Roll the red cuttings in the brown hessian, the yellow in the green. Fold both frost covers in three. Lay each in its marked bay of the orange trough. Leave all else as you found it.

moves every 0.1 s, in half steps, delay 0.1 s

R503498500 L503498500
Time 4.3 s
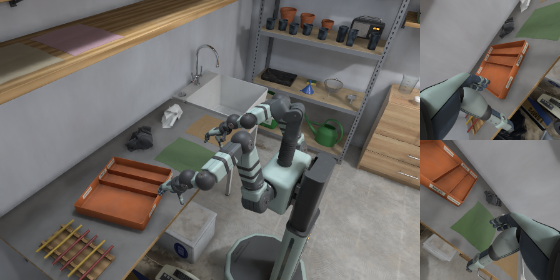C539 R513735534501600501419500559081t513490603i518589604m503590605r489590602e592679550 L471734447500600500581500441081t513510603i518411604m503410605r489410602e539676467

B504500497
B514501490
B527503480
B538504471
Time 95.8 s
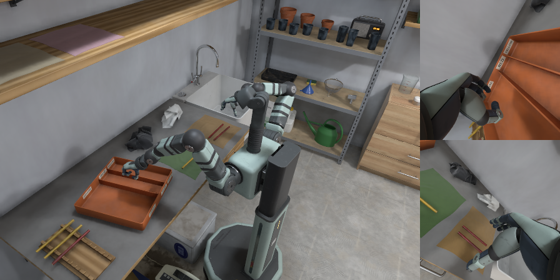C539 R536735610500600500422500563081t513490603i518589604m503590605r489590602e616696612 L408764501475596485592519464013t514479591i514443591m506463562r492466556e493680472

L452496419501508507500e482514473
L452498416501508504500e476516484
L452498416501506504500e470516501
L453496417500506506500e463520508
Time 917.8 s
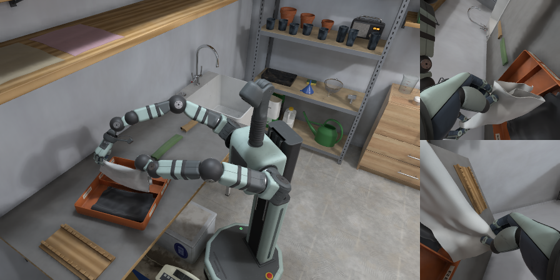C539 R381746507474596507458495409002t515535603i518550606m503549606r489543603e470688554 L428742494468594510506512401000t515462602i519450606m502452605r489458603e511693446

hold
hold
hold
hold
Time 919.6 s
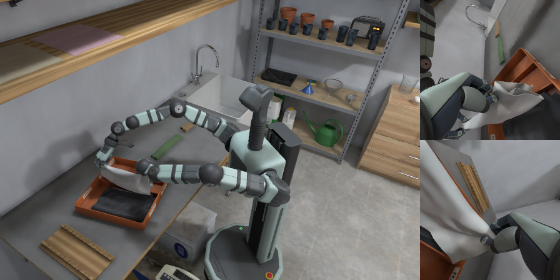C539 R381754507474596507458495409002t515535603i518550606m503549606r489543603e469696553 L428750494468594509506512401000t515462602i519450606m502452605r489458603e511700446

R506512500 L504514499
hold
R504496499
hold
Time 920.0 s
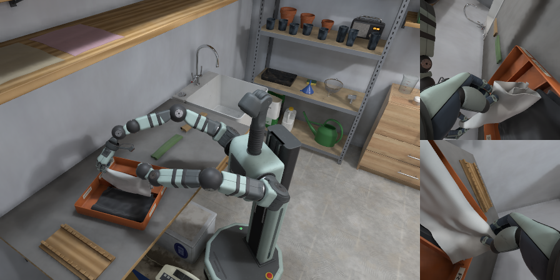C539 R381758507474596507458495409002t515535603i518550606m503549606r489543603e469701553 L428755494468594509506512401000t515462602i519450606m502452605r489458603e511705446

hold
hold
hold
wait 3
R503504497 L503502497
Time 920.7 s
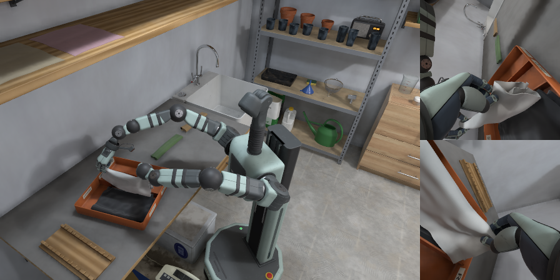C539 R381758507474596507458495409002t515535603i518550606m503549606r489543603e469701553 L428755494468594509506512401000t515462602i519450606m502452605r489458603e511705446

R504512496 L503508494
R503518494 L503512492
R503522494 L502516487
R503522492 L500518486500498503500
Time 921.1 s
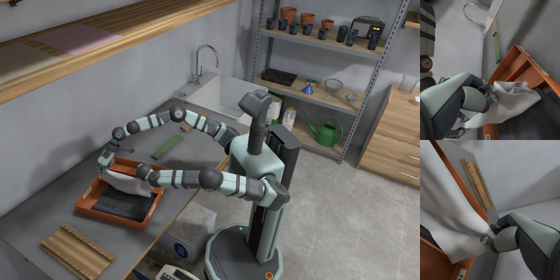C539 R381761506474596507458495409002t515535603i518550606m503549606r489543603e469702553 L428756493468594509506512401000t515462602i519450606m502452605r489458603e510706446

R503524489 L500520486
R502524487 L500520483499500501500
R500522489500500503500 L500520480
R500520489499500504500 L497518480499500501500
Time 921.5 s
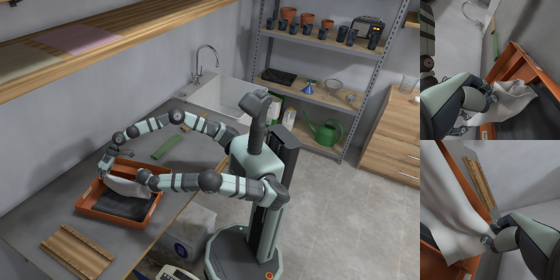C539 R381766504474596507458495409002t515535603i518550606m503549606r489543603e467705552 L427761490467594509506511401000t515462602i519450606m502452605r489458603e510708444

R502518487496500504500 L499520482496498501500
R500518486 L500520483
R500518486497502503500 L500518483
R500518483497502503500 L499520479497500503500
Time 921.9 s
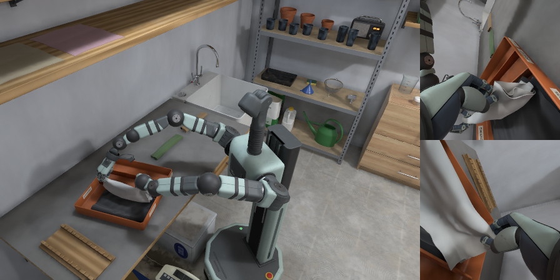C539 R380771502472596505458493410002t515535603i518550606m503549606r489543603e466707551 L426766486466594506507509401000t515462602i519450606m502452605r489458603e509710443

R500518483496500504500 L499520479496500501500
R500518483496500504500 L499518482
R499516484 L500518483496500501500
R499516482497502503500 L500520480
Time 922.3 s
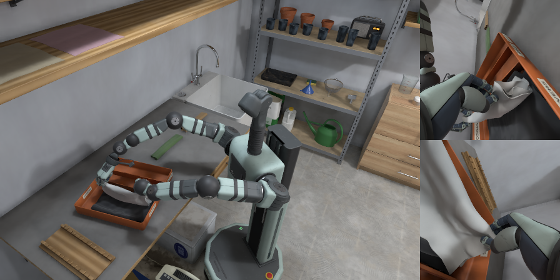C539 R379775498470595502457489410001t515535603i518550606m503549606r489543603e465710550 L425770482466594505507507401000t515462602i519450606m502452605r489458603e508713442

R497516480 L500520480497498503500
R497516480497500503500 L499518482
R500516480499500504500 L499518482497500500500
R500516480499500504500 L497518480497500500500
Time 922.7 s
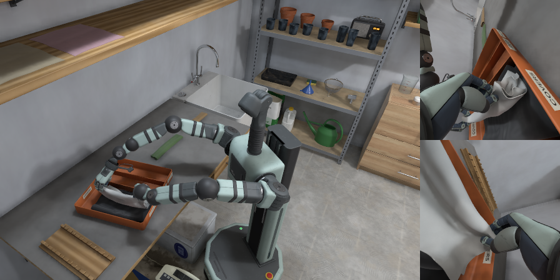C539 R378779494469595501457487411001t515535603i518550606m503549606r489543603e464714547 L424775478465593502508505400000t515462602i519450606m502452605r489458603e508715441

R499516479497500503500 L499518479
R497514480 L499518479499500501500
R497514480499502501500 L499518479
R499516479 L500516480499500501500
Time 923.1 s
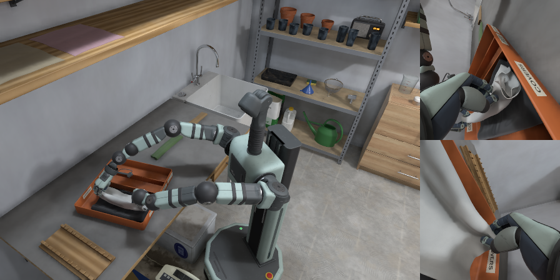C539 R377783489467594500457485411001t515535603i518550606m503549606r489543603e463718544 L422779473465594501508504400000t515462602i519450606m502452605r489458603e507719440

R499516482 L500516480
R500514483 L499516482
R500514483 L499516482
R500512486 L500514486
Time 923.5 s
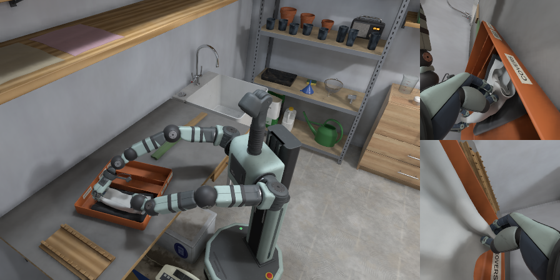C539 R376787485467594499457484411001t514535603i518550606m503549606r489543603e462724539 L421783469464593500508503400000t515462602i519450606m502452605r489458603e506723439

R502508490 L502510490
hold
R506498500
L506498500
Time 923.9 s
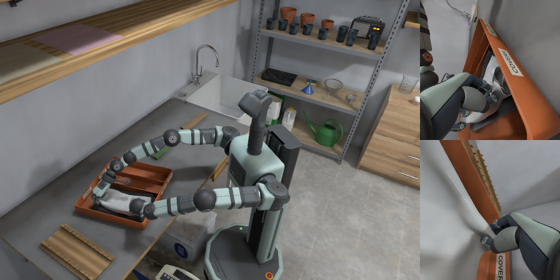C539 R375790483467594499457484411001t514535603i518550606m503549606r489543603e462727537 L420786466464593500508503400000t515462602i519450606m502452605r489458603e506727438

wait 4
R506496500
hold
hold
R506498500
hold
Rt500509497i499490497m500495498 Lt502476486i498523489
Rt499507498i499491497m500496498 Lt500487495i498516494m502507497r500498500
